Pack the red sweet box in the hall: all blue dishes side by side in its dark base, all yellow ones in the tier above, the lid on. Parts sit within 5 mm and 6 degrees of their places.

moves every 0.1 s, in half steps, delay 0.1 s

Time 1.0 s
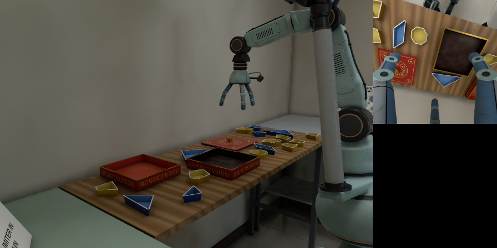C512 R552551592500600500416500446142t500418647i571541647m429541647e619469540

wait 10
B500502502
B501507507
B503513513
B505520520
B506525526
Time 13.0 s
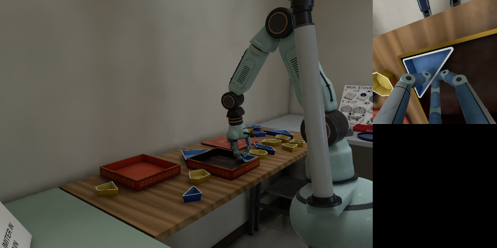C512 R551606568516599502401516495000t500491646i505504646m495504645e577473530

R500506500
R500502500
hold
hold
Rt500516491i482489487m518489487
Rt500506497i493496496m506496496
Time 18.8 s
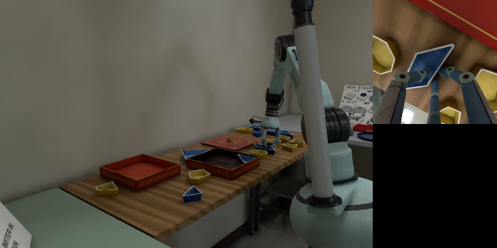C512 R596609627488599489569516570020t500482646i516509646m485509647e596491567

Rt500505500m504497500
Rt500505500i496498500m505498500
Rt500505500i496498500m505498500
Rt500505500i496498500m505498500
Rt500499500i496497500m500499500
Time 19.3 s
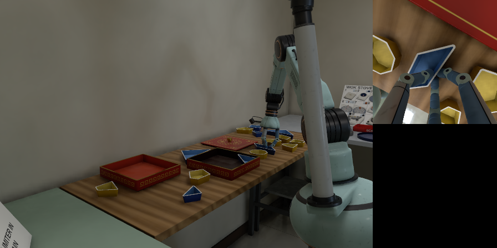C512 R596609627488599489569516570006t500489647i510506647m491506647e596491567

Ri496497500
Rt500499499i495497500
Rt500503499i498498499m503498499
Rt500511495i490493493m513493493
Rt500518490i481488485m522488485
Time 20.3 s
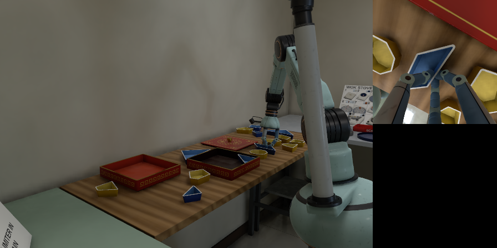C512 R596609627488599489569516570000t500491646i505504646m495504645e596491567

R491466494501486498500
R479456484500470500500
R467456475500452500500
R459464468500436500500
R452472464499426502500
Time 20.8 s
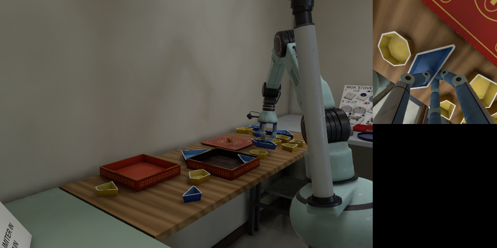C512 R591600624492599487552515584000t500491646i505504646m495504645e593487561

R450480462499424502500
R450486462498424499500
R450490462498424499500
R450492462500424500500
R450494462500426500500
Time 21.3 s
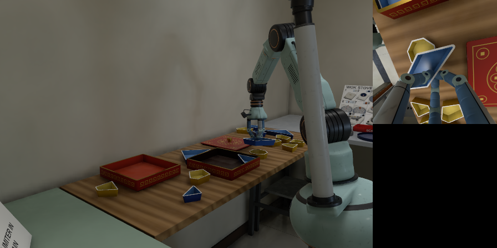C512 R577595613503599485476515596000t500491646i505504646m495504645e585481551

R451496460498424499500
R451498460498424501500
R450498462498424501500
R452500462498426499500
R451500460500426500500
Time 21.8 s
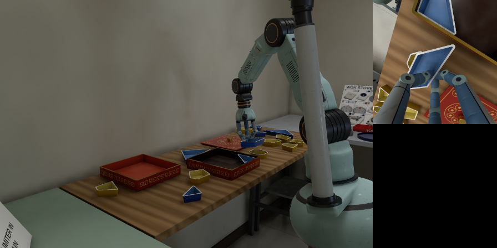C512 R563594602513599491418516555000t500491646i505504646m495504645e580478543

R451500460499424502500
R451500460499424502500
R451498460500424500500
R451498460500424500500
R451500460500422500500
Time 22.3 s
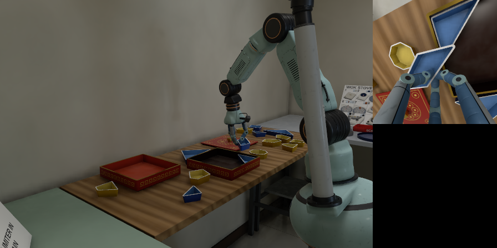C512 R551594592516599501401516494000t500491646i505504646m495504645e577476536

R453500460498426499500
R460500464498436499500
R464502472499444502500
R475504479499460502500
R483506487499474502500
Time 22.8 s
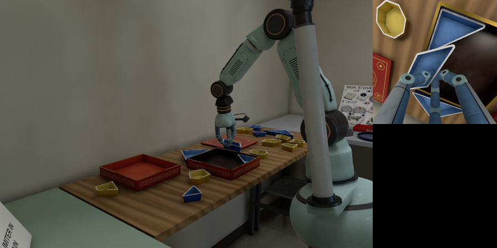C512 R538594583513599510426516434000t500491646i505504646m495504645e576474530

R491504494500488500500
R499502498500496500500
hold
hold
R499502502501500498500
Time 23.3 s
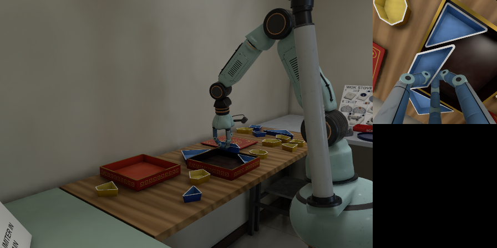C512 R536595581511599511435515426000t500491646i505504646m495504645e576474529

R499506502503500497500
R500512500
R501516498
R502520501
R500524500
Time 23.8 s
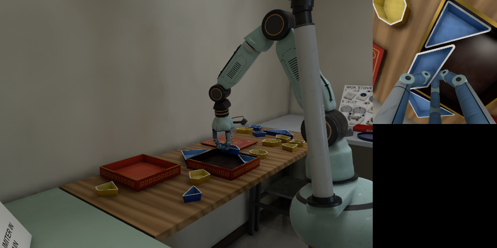C512 R536598581512598512435517426000t500491646i505504646m495504645e574475530

R502528501
R502528501
R502524501
R504520501
R501514502
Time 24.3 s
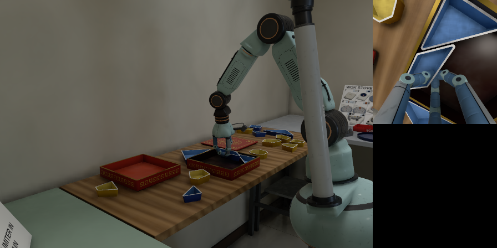C512 R537606581512598512435517426000t500491646i505504646m495504645e570478534

R500508500
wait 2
Rt500516491i482489486m518489486
Rt500506497i493496496m507496496
Rt500499500i501500500m499500500
Rt500497500i503501500m497501500
Rt500495500i504502500m496502500
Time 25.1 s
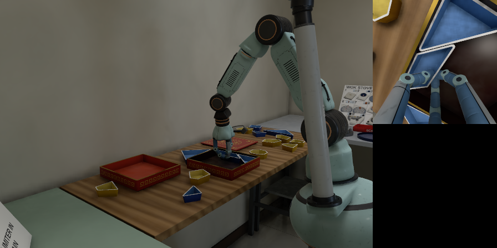C512 R537607581512598512435517426002t500489646i506505646m493505646e570478535

Rt500492500i508504500m493504500
Rt500493500i508504501m493504501
Rt500497500
hold
Rt500501500i501500500m498500500
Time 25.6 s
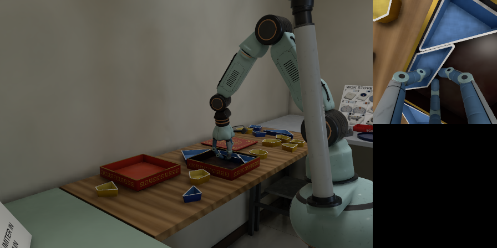C512 R537607581512598512435517426019t500481646i514509647m486509646e570478535

R499498498
R499490498
R498478499
R500466500
R497460495
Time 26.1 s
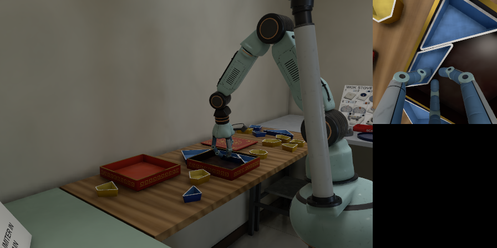C512 R536603581512598513435517426020t500482646i515509647m484509646e572476532

R488466466500490500500
R476474434500478500500
R467486408500470500500
R461494392498466499500
R458500385498464499500
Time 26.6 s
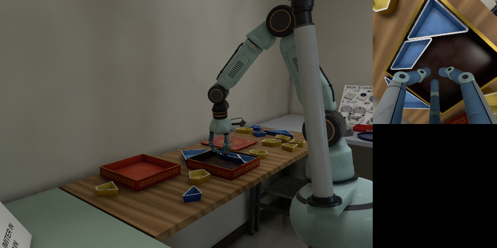C512 R529597562509598515452518414020t500482646i515509647m484509646e576472523

R459502383498462501500
R458502385498462501500
R458500385498462501500
R459500383496462501500
R457502383496462501500
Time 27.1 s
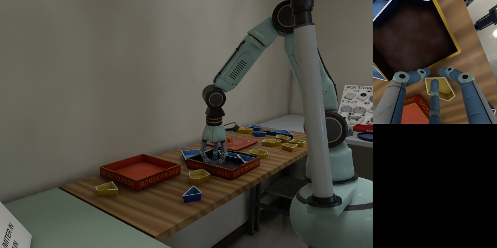C512 R517596530503598517486517403020t500482646i515509647m484509646e575471516

R456502385496464501500
R457502383496462501500
R458500387496464501500
R459500390498464501500
R463502399498468499500
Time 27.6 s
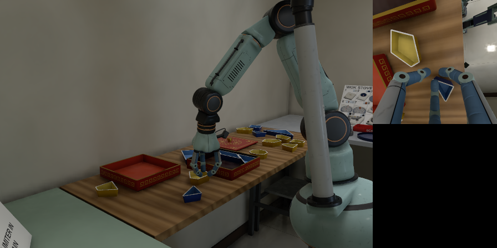C512 R506597498497599516520516403020t500482646i515509647m484509646e567473507

R468504417496474499500
R476510442496480501500
R485512463498486501500
R492508483
R497504495
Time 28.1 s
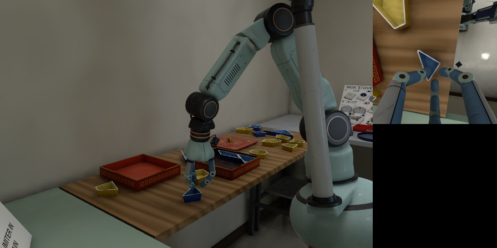C512 R500599484495599514535515408020t500482646i515509647m484509646e561476502

hold
hold
R500506500
R499514498
R499522498
R500528500
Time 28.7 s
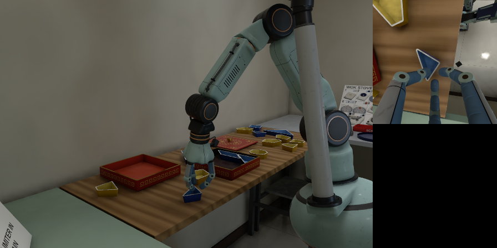C512 R500600484495599514535515408020t500482646i515509647m484509646e560476501

R500532500
R500532500
R500526500
R500516500
hold
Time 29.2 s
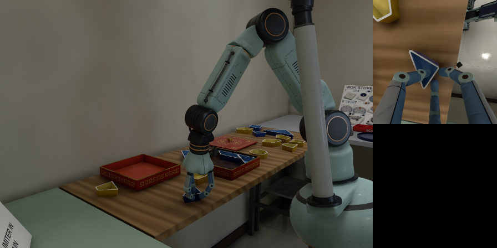C512 R500609484495599514535515408020t500482646i515509647m484509646e554480500

hold
R500500500t500505500i495497500m504498500
hold
Rt500505500m504498500
Rt500505500i495497500m504498500
